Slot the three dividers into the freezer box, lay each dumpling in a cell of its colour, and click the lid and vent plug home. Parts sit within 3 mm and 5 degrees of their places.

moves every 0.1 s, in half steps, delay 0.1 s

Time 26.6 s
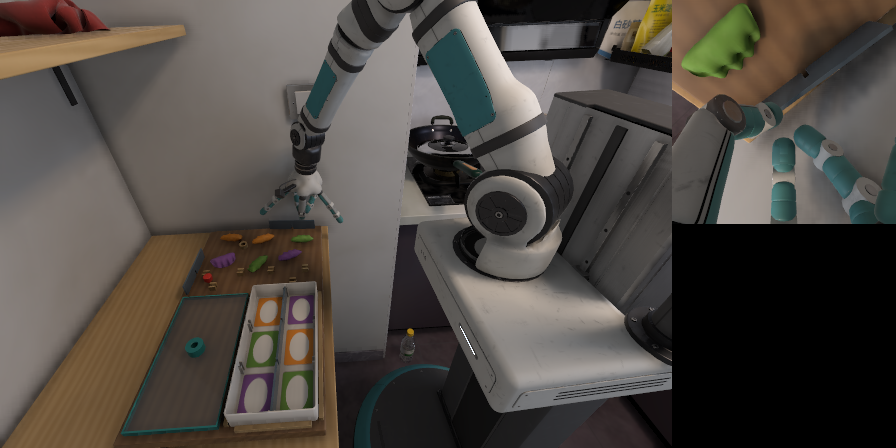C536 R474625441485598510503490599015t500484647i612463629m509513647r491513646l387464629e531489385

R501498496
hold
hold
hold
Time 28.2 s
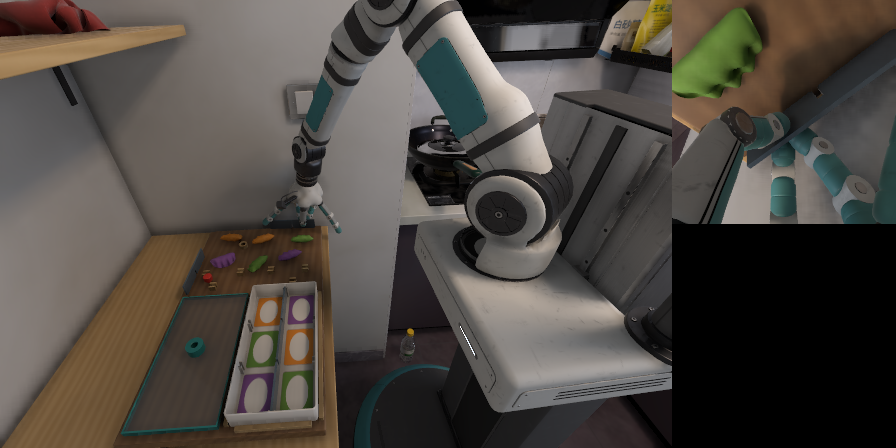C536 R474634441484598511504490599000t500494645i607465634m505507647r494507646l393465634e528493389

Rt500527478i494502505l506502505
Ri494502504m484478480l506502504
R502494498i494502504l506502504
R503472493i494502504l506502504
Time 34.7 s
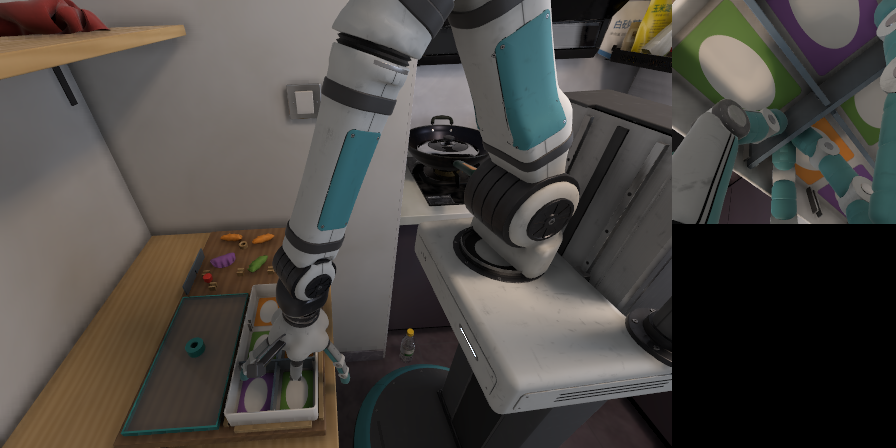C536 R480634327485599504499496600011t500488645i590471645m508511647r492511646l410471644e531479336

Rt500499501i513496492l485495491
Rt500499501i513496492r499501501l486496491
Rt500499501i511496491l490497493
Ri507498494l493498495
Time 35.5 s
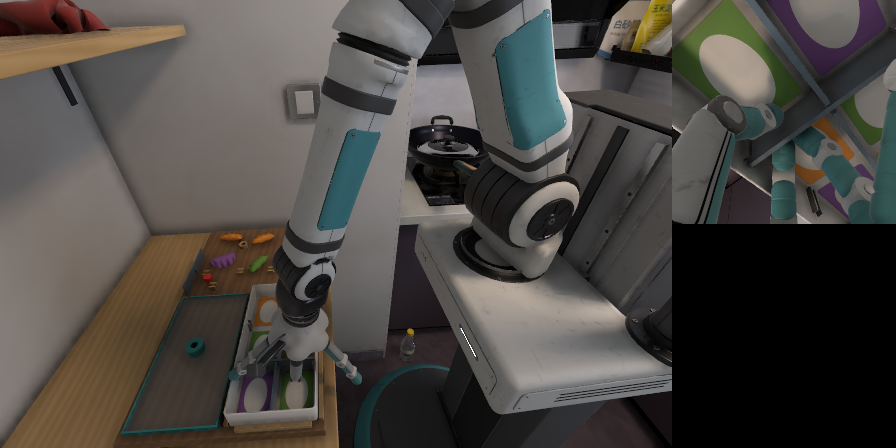C536 R480633327485599504499496600014t500485647i608465633m509512647r491512647l389464631e533479337

R474448531495516497500i504499496l499499499
R455450547493526495500t500499500m500501500r499501500
R440464561493534495500t500499500i502499498l499500499
R432480571490538494500t500499500m501501500r499501500
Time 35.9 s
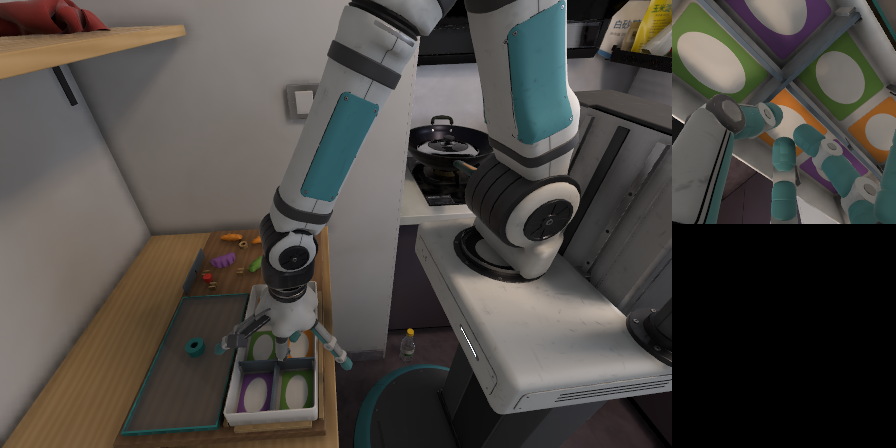C536 R473623334488599502514500599015t500484647i612464630m509513647r491513647l388463630e536477342

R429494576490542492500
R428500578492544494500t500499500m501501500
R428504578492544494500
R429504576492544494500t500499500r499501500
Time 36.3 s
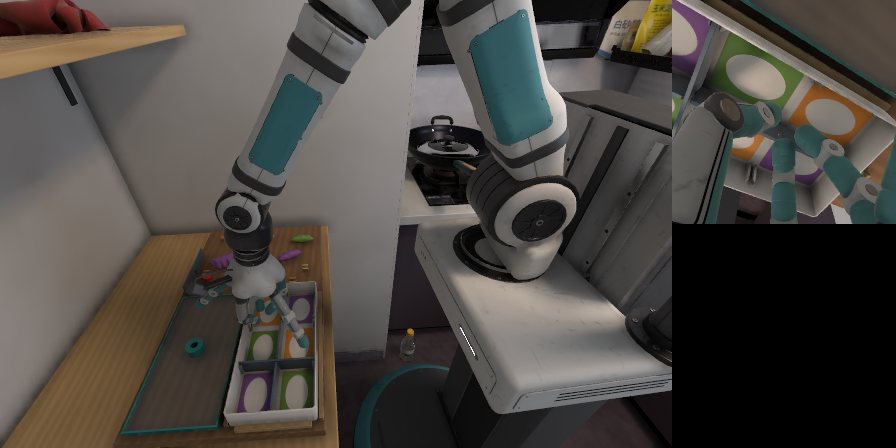C536 R457622350493600498544505590018t500483647i613463629m510513647r490513647l388464629e525482349

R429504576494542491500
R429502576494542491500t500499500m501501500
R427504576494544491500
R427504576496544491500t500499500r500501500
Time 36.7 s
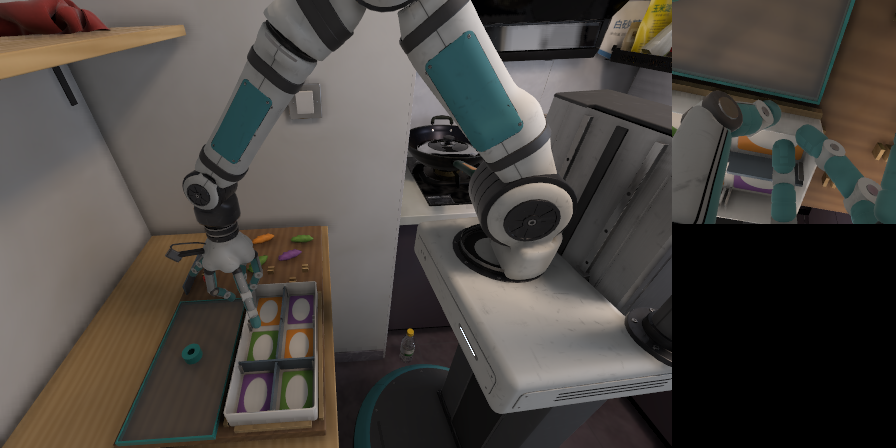C536 R441623366499600493570505571020t500482647i613463629m511514647r489514647l388464629e513491357

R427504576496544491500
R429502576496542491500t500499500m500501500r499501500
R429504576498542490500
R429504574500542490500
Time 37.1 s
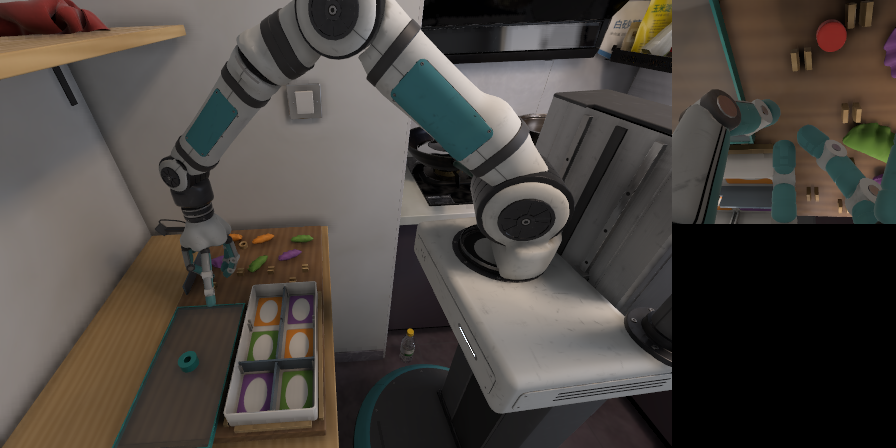C536 R426624382505599489589501545021t500481647i613463629m511515647r489515647l388464629e502505366

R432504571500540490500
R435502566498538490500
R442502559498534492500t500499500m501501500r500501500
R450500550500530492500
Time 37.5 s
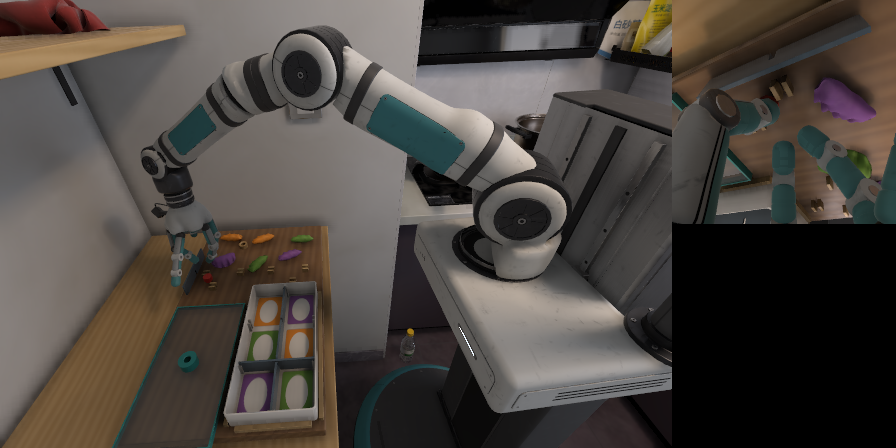C536 R411625396510599486598493517022t500481647i613463629m511515647r488515647l388464629e492524374

R463498537501522494500
R484498518
hold
hold
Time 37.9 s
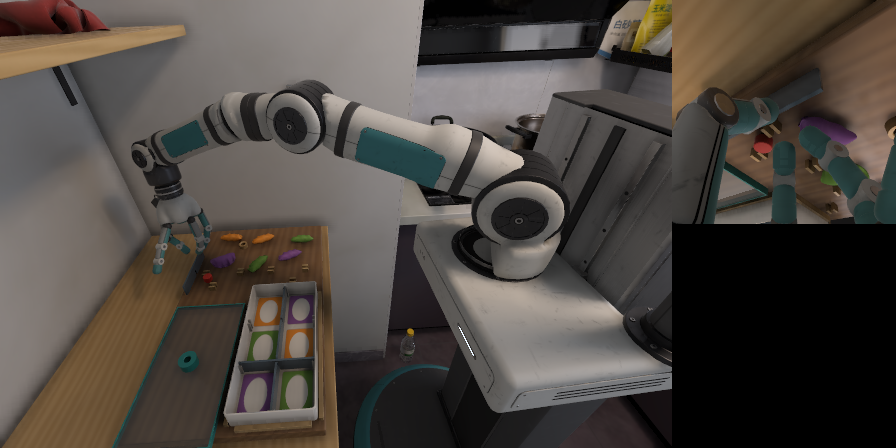C536 R405626403512598484599489504024t500480647i613463629m512516647r488516647l388464629e489535377

hold
hold
hold
R503498497
hold
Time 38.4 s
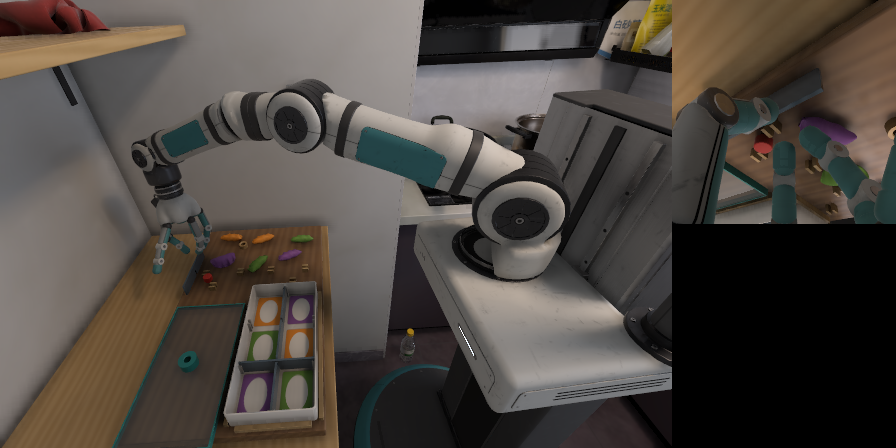C536 R405625403511598485599489505024t500480647i613463629m512516647r488516647l388464629e489535377

hold
hold
R502516500
R502534502t500502500m498498500r501498500
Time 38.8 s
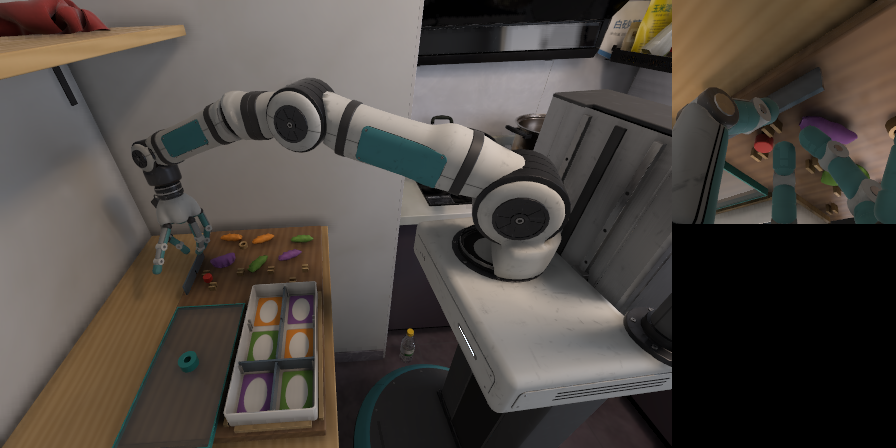C536 R405626402511598485599489505024t500480647i613463629m512516647r488516647l388464629e489535377

R504540501t500505500m496495500r503495500
R502532500t500505500
R502520498t500505500m496494499r504495499
Rt500505500m496494499r504495499
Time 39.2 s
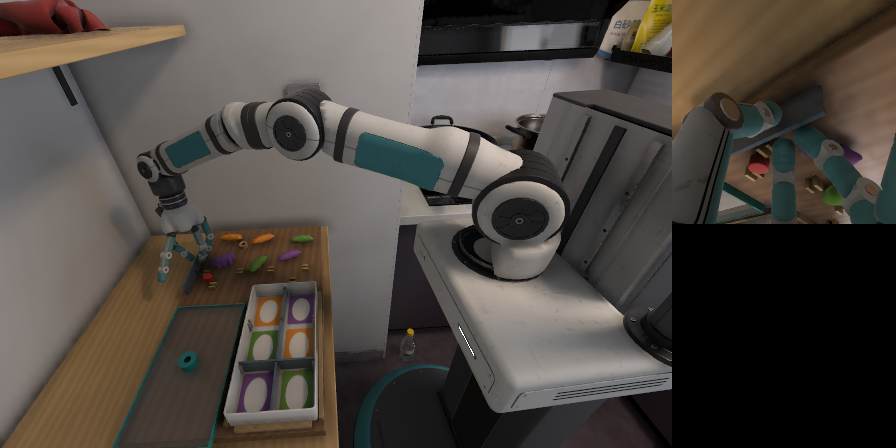C536 R405634403511598484599489505014t500485647i613463629m509512647r491512647l388464629e488540377

R504498499t500505500r503496500
Rt500505500m497495500r503496500
Rt500505500m495495502r504496500
Rt500500499m496496502r505494502
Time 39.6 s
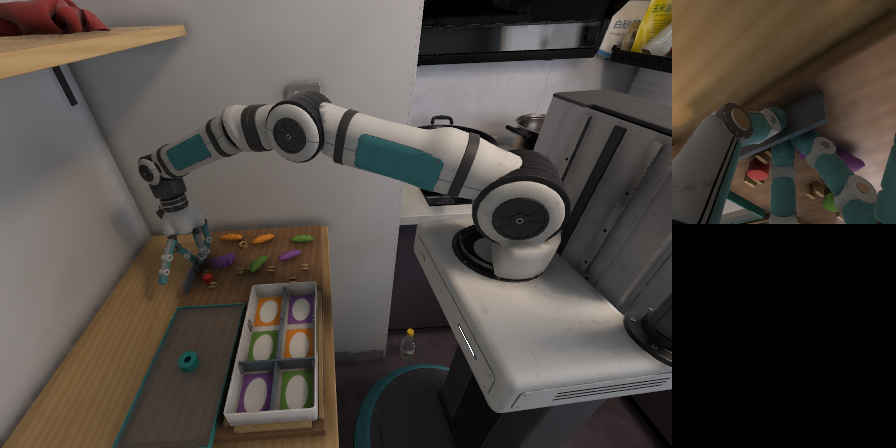C536 R405634403511598485599489505005t500490647i613463629m507508648r493508648l388464629e488539377

Rt500507496m494494494r506493497l500500501
Rt500518488i495502504m488484484r512485486l503501503
Rt500528479i494502505m482478476r517479476l506502505
Rt500529477i494502505m481476475r518477475l506502505
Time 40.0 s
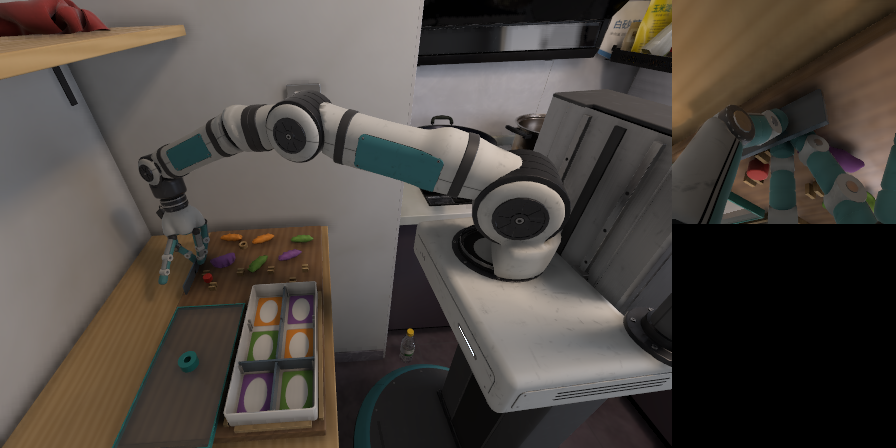C536 R405634403511598485599489505001t500493646i610464631m506506648r494507649l389464631e488539377

R504492499500498502500t500527478i494502505l506502505
R507472496499488504500t500526480i494502505m482475476r517476477l506502505
R510450491497472505500i494502504l506502504
R519444485496448509500i494502504l506502504
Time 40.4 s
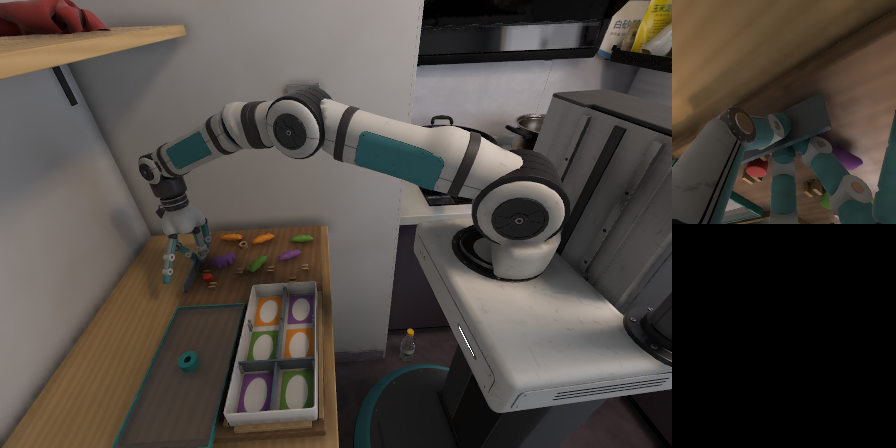C536 R406631402510598485599491511000t500494645i603467637m505507648r494507648l397467637e490534377

R528454479493430514500i493502504l507502504
R532464478491420514500i493502504l507502504
R532474478491418514500i493502504l507502504
R530482479493418516500i494502503l507502503
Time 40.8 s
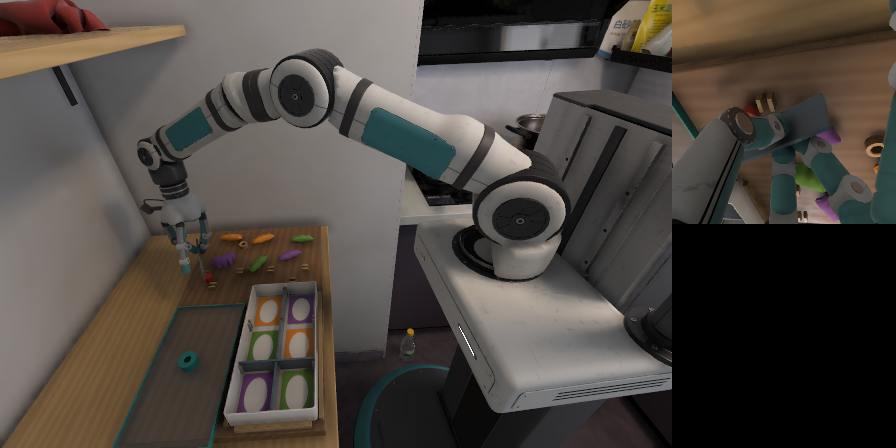C536 R411622398509598485581502559000t500494645i595469642m505507648r494507648l405469642e494520374

R532486478493418516500
R532488478493418514500
R532490478493418514500
R532494478493418516500
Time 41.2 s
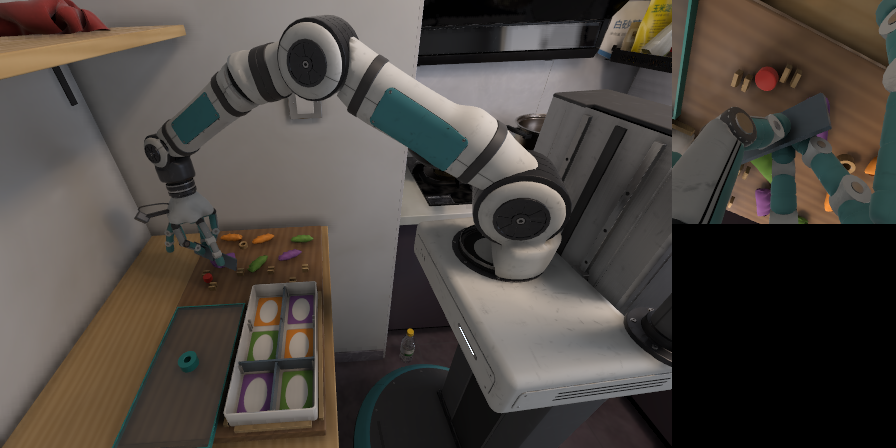C536 R417619394507599485532512594000t500494645i590471644m505507648r494507648l411471644e499511372

R532494478493418516500
R532496478495418515500
R530496479495418515500
R530498479495416515500
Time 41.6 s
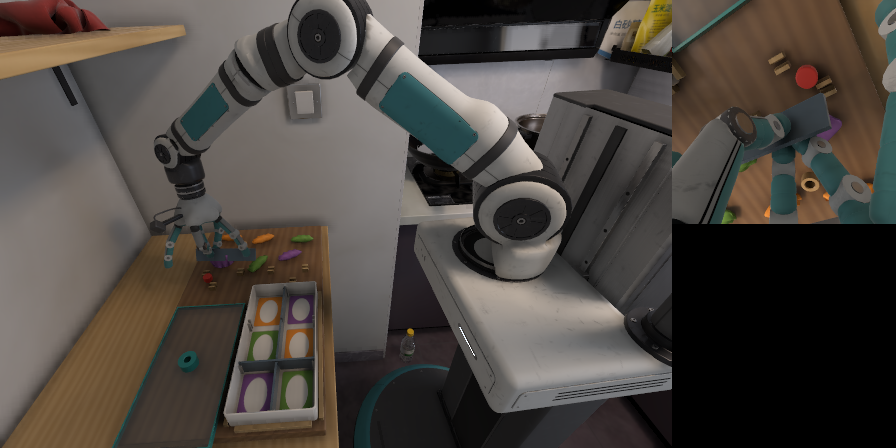C536 R424619389505599484471516594000t500494645i590471644m505507648r494507648l411471644e504504369

R532498478495416515500
R532498478497418515500
R530498479497418515500
R530498479497418515500
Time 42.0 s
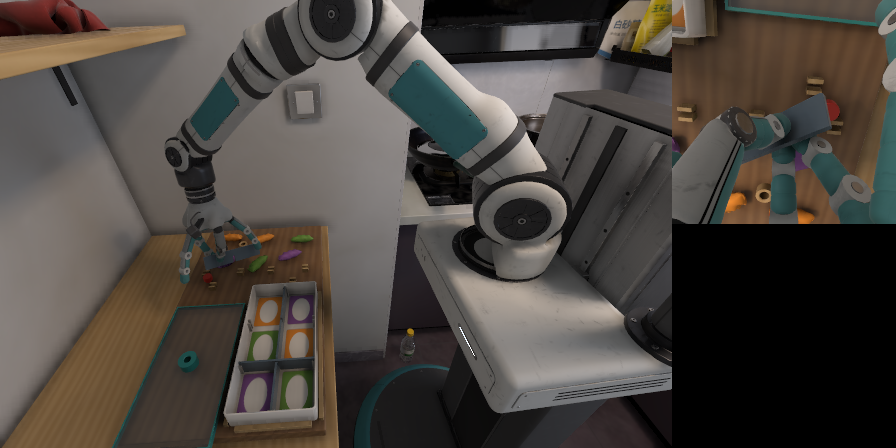C536 R430619385503599484421512560000t500494645i590471644m505507648r494507648l411471644e508498367

R532498480497418515500
R532498480497418515500
R532500478497418515500t500525479i499500501m482475475r517477477l500500501
R530498479498418517500
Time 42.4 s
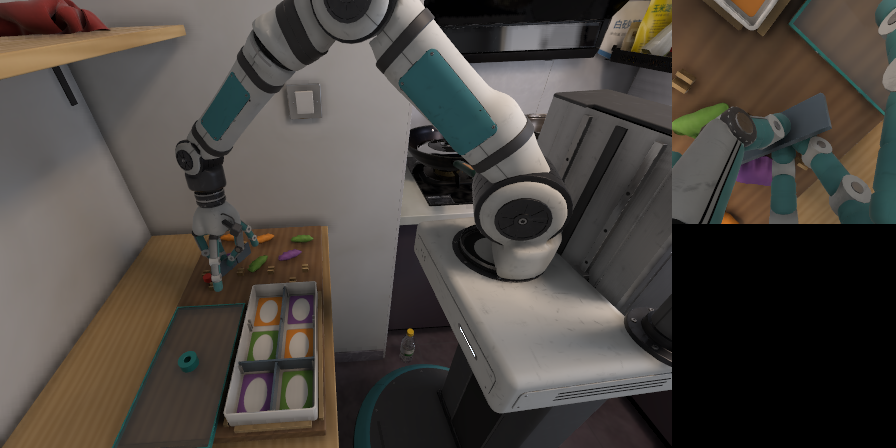C536 R436619380502599484400502503000t500494645i590471644m505507648r494507648l411471644e512494365

R530498479500418516500
R532498480500418516500
R532498478500418516500
R530498479500418516500
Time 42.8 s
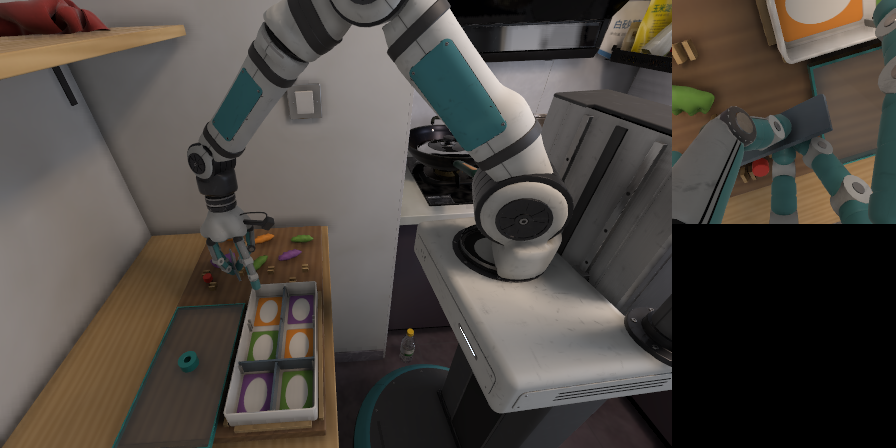C536 R442619376500599483412492453000t500495644i589471645m505508648r494508647l411471645e515490363

R530498479502416516500
R532500480502416516500
R532498478502418516500
R536498477502424516500t500524481m482474475r518477478
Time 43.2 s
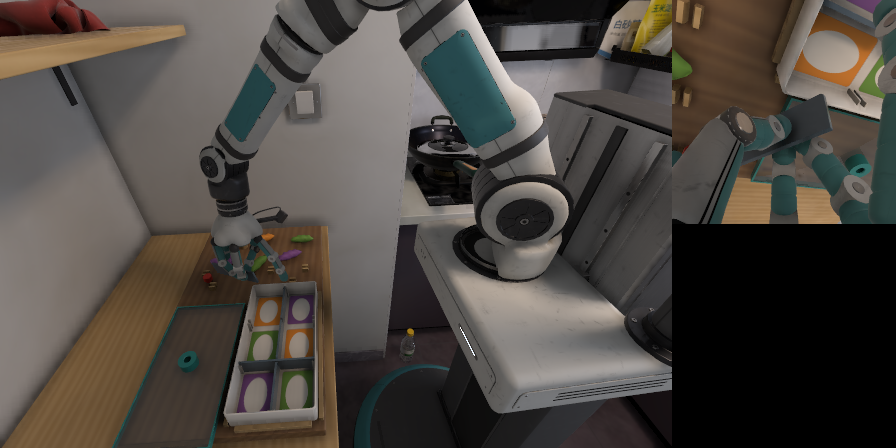C536 R449619371498599483464484408000t500495644i589471645m505508648r494508647l411471645e521486360

R541498472502434516500
R562500457501460512500
R581500442500486508500
R590500438500498508500
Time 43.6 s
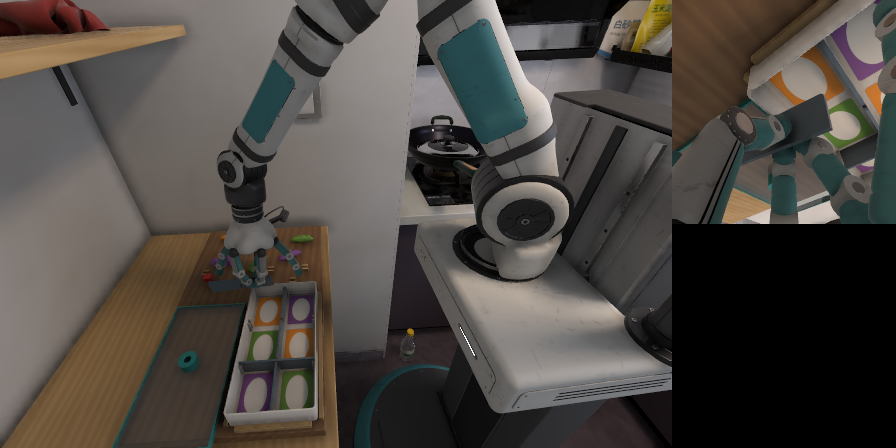C536 R459619363494598483504483402000t500495644i589471645m505508648r494508647l411471645e530480356

R588500439498502509500
R574500448
R555500463498500502500
R530500481498500502500
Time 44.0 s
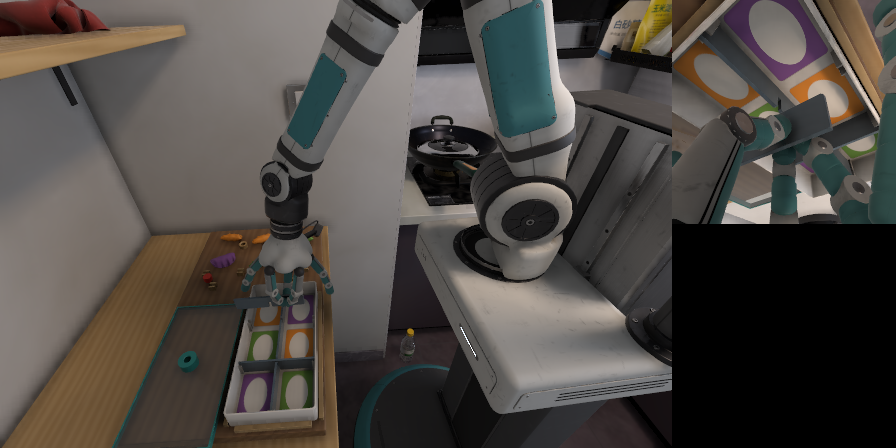C536 R476619351489598482504483402000t500495644i589471645m505508648r494508647l411471645e541475351

hold
hold
hold
hold
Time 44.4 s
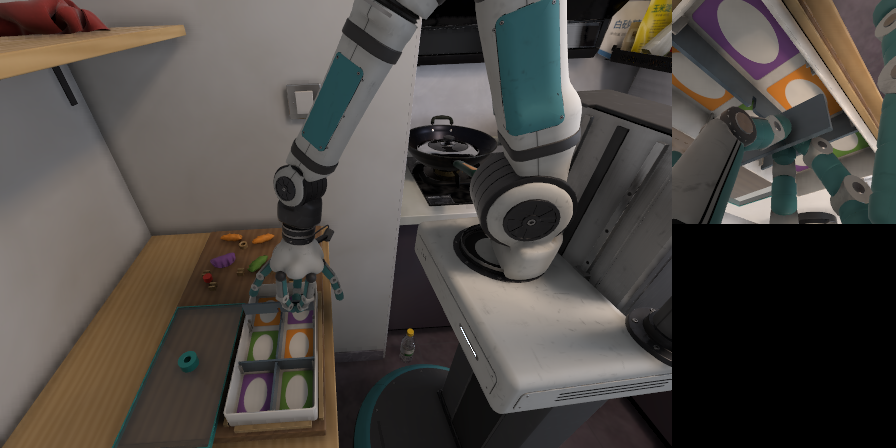C536 R478620350488598482504482402000t500495644i589471645m505508648r494508647l411471645e542474351

Rm481473474
R500498502
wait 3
R504502509489498498500
R504506516479496497500
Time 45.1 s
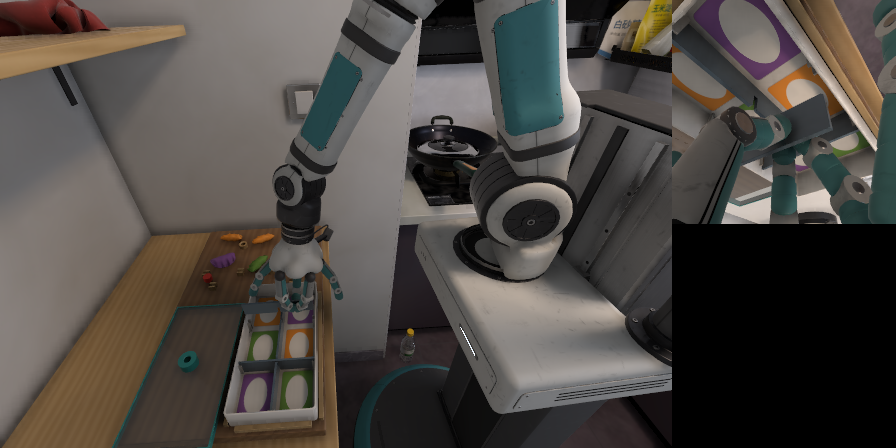C536 R478620350489598481504482402000t500495644i589471645m505508648r494508647l411471645e542475352

R501506514483498498500
R501504506
R502506500
R502510500
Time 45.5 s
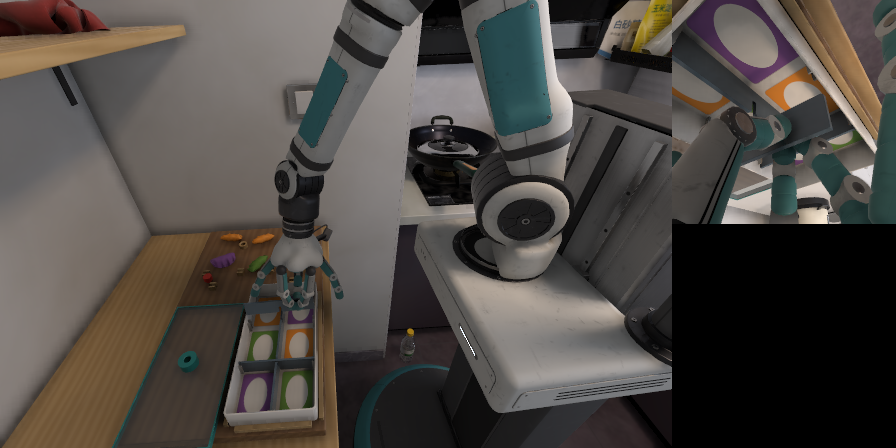C536 R479621352491595472505472404000t500495644i589471645m505508648r494508647l411471645e538476355

R500512500
R498512502
R500512500498500502500
R502512500499500504500
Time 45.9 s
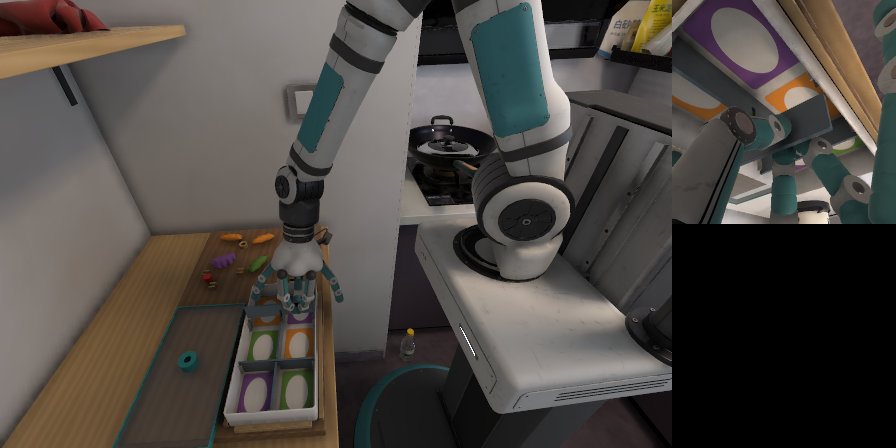C536 R478623352491596472505472404000t500495644i589471645m505508648r494508647l411471645e536477355

R504514501499500504500
R504516501499500506500
R504520501499500506500
R502522502501500506500
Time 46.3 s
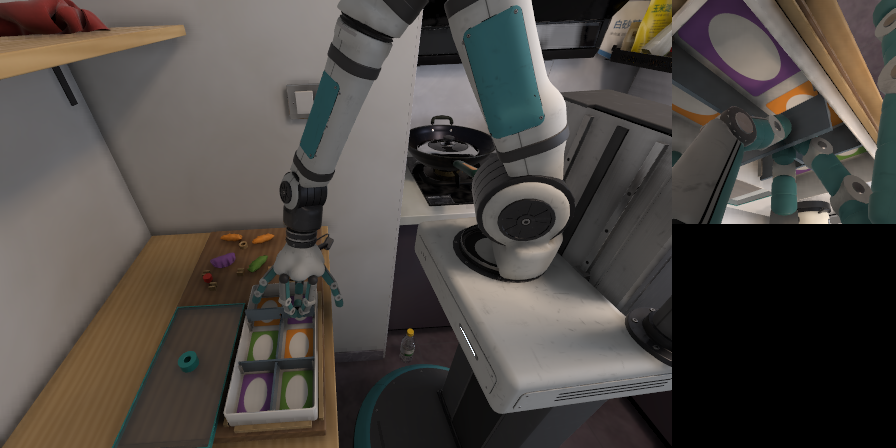C536 R478627352487595471506472404000t500495644i589471645m505507648r494508647l411471645e533479357

R502522502
R503522503
R503518503t499523482m481473473r518478479
R501514504
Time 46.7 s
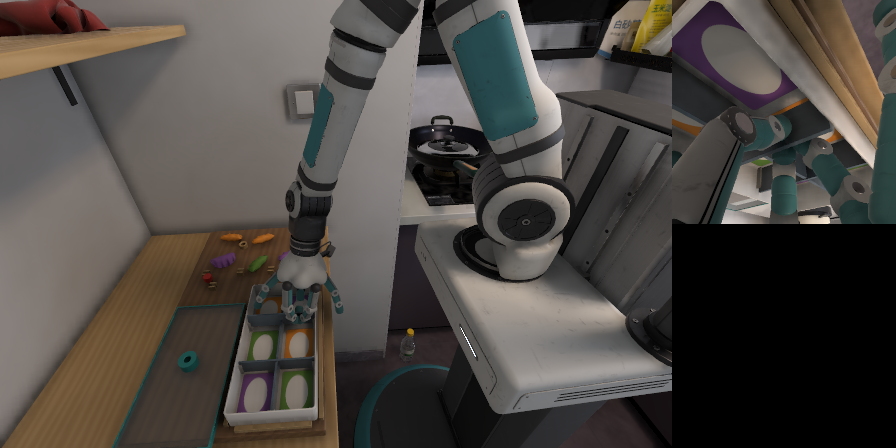C536 R479632351485595471507472404000t500495644i589471645m505508648r494508648l411471645e529481358

hold
hold
hold
R502498502
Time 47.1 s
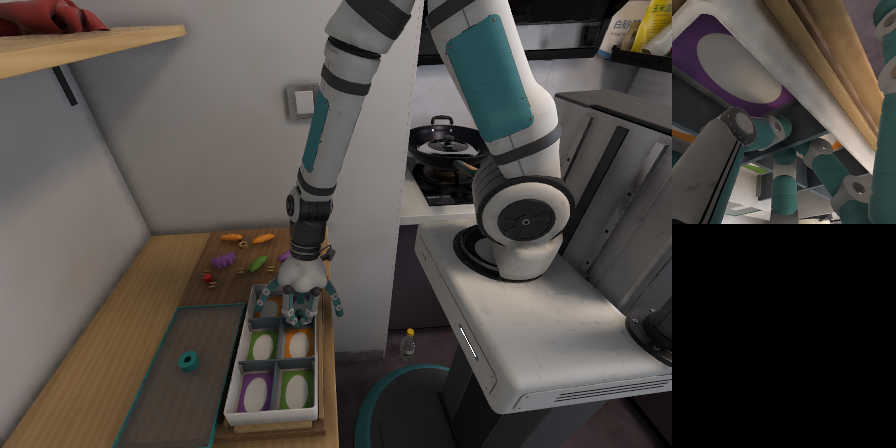C536 R479634351485595472507472404000t500495644i589471645m505508648r494508648l411471645e528481358

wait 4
Rt499523482m480472472
hold
Rm481472472r517478479
Rt500517488m486479482r512483486
Rt500505497m497493496r502495497
Rt500499500m502500500r498500500
Rm502500500r498500500
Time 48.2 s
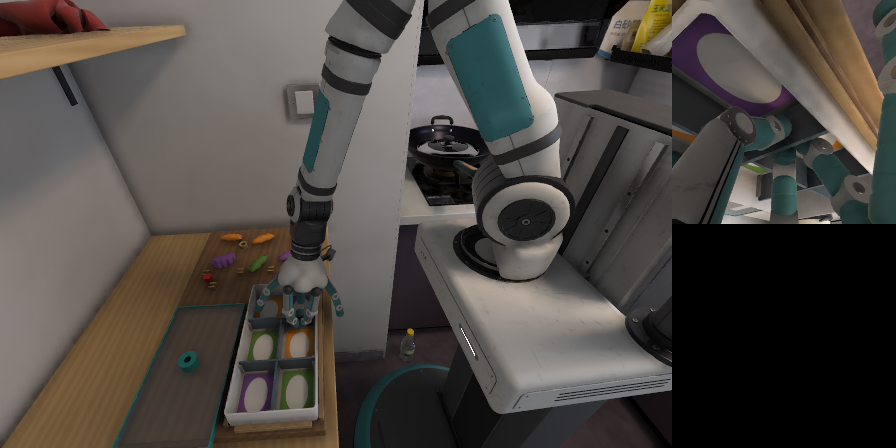C536 R479634351485595472507472404003t500494644i589471645m506509648r493509648l411471645e528481358

Rt500499499m502500499r498500499
hold
Rt500497500m502501499r498501499
Rt500493501i509497495m504504499r497503499l491497495
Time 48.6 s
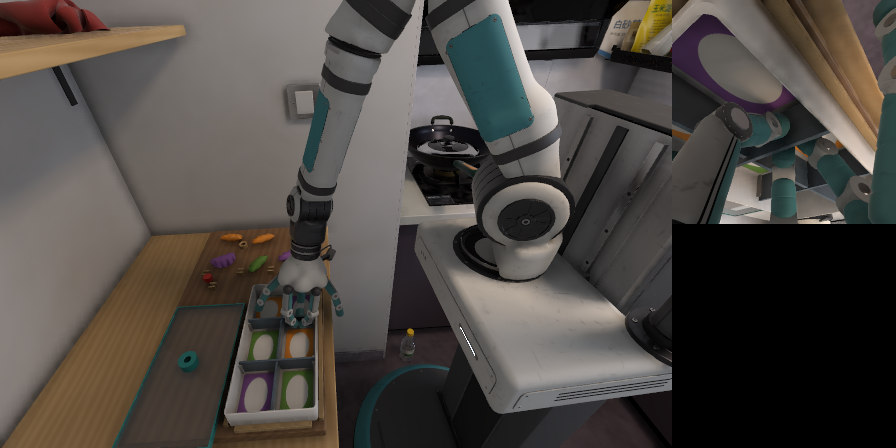C536 R479634351485595472507472404008t500492644i589471645m508511648r491511648l411471645e528481358

Rt500493502i513496492m503503499r498502499l487496492
Rt500496502i515495491m501501499r500501499l485495491
Ri514496490r501500500l486496490
Ri510497492m499499500r501499500l493498495
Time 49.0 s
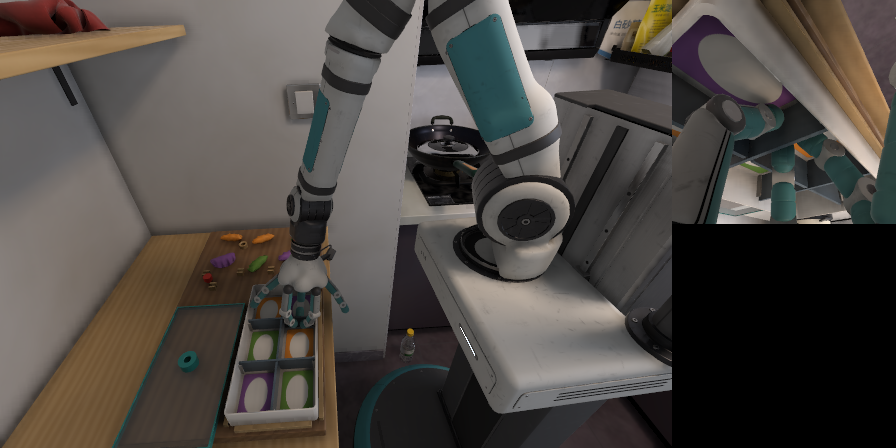C536 R479634351485595472507472404016t500486646i606465635m510513647r490513647l398466638e528481358

Rr501499500l492498493
R498498500l489497491
Rt500499500l488497489
R497492503t500498500m500501500r499501500
R492472508l487497489
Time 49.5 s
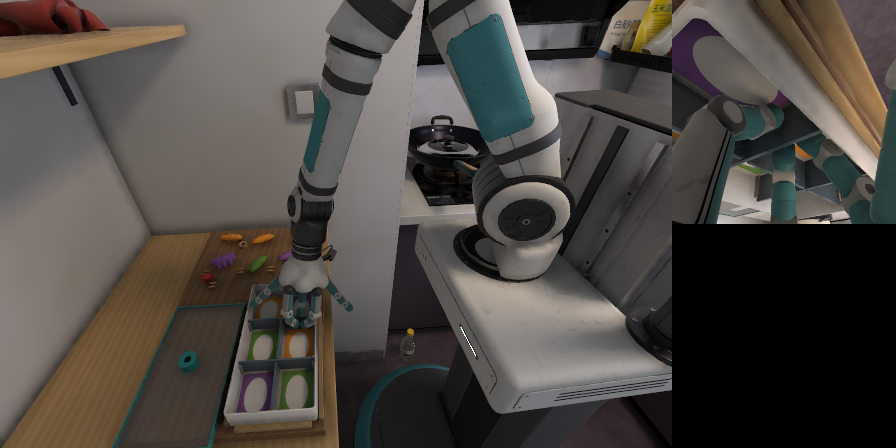C536 R479633351485595471506472404015t500485646i608465634m509512647r491512647l397465637e528481358

R482452519502496502500t500498500m501502500r499502500l486497488
R463448537508490498500t500497500m502503500r498503500l492498493
R445458554512486497500t500498500m501502500r499502500l498499498
R431478565514484497500t500496500m502503500r498503500l501500501
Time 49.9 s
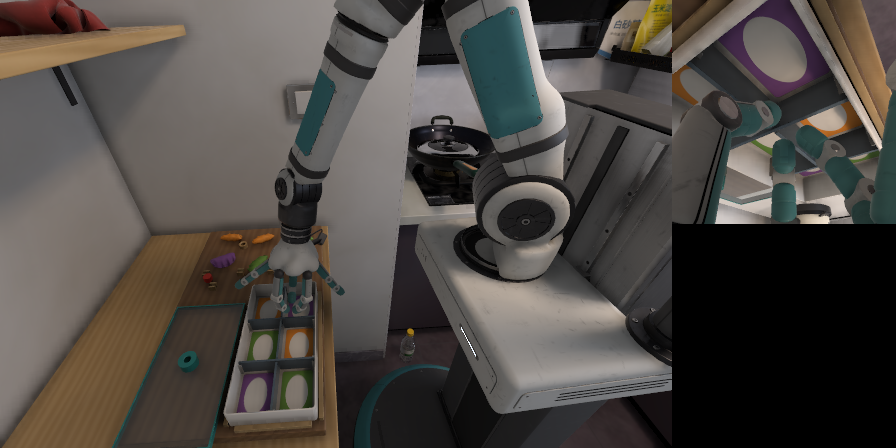C536 R472624358488596475512477404021t500482646i608465633m511515647r489515647l385463627e533479357

R424496571516482496500t500498500i504499496m501501500r499502500
R420506572515480494500t500496500m503504500r497504500l501500501
R420510572515480494500t500498500m501502500r499502500
R420514574515480494500t500495500m503504500r497504500
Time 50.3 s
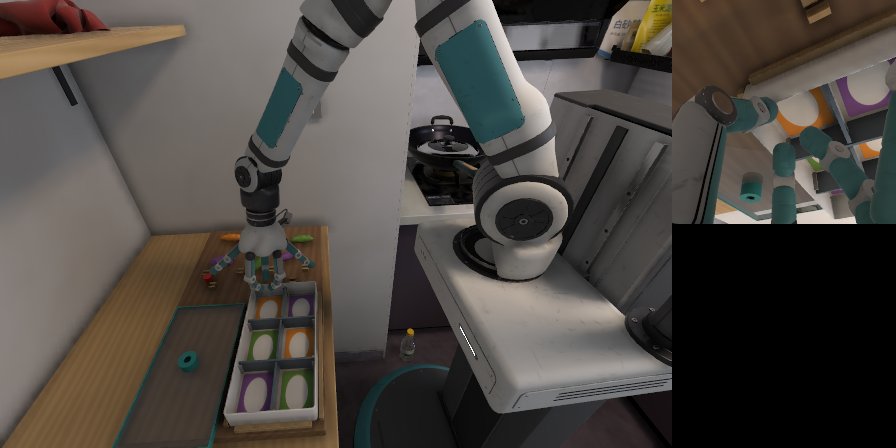C536 R455625374494599484525486404028t500478646i608465633m513518647r487518646l387463629e521486362

R420514574515480494500t500498500i506498494m501502500r499501500
R422514573515480494500t500496500m503504500r497504500
R422512573515480494500t500498500i504499496m502502500r499502500
R422512571513480495500t500495500i504499496m503504500r497504500
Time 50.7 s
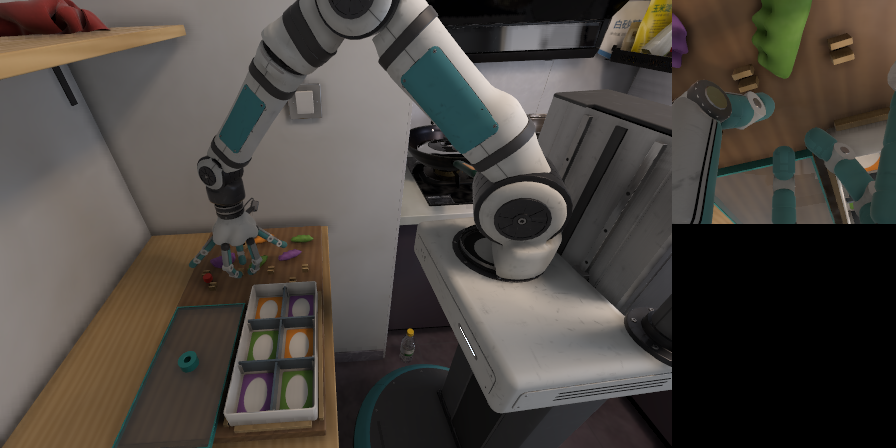C536 R437628390501600494539494408036t500474646i610464632m515521647r485521646l387463629e509497368

R423512569513480493500t500498500m501501500r499502500
R436512560511484493500t500496500m502503500r497503500
R451508546509488496500
R475502524
